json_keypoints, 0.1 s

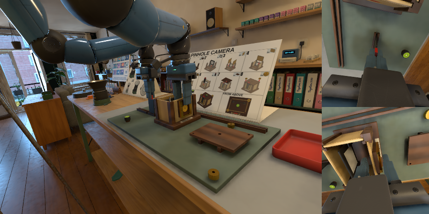R 517 13 101, -1 0 -100, 0 -100 0, 34. L 501 196 103, -5 0 -100, -100 -1 5, 5. Base. Camera 147 -376 240, 55 78 -28, 79 -60 -11
{"right": {"points": [517.5, 12.8, 221.0, 516.8, 40.0, 101.0, 516.8, -14.1, 100.9]}, "left": {"points": [506.9, 196.1, 222.9, 489.0, 196.1, 103.5, 513.9, 196.3, 102.4]}, "base": [0.0, 0.0, 0.000]}

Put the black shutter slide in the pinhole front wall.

{"right": {"points": [518.5, 10.0, 240.1, 517.1, 37.2, 120.1, 518.7, -16.9, 120.0]}, "left": {"points": [508.0, 191.4, 244.8, 493.1, 190.5, 125.3, 513.0, 192.1, 124.5]}, "base": [0.2, 0.1, 0.000]}
